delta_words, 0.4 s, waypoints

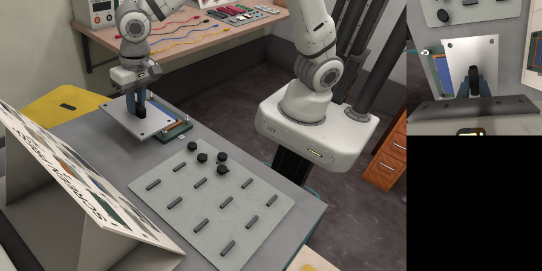R -129 453 643, 0 100 0, -68 0 -73, 20. Camera 544, 7 63 77, 99 -11 0

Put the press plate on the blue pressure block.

R right 40 down 2 away 56 tipaway 0 close 11
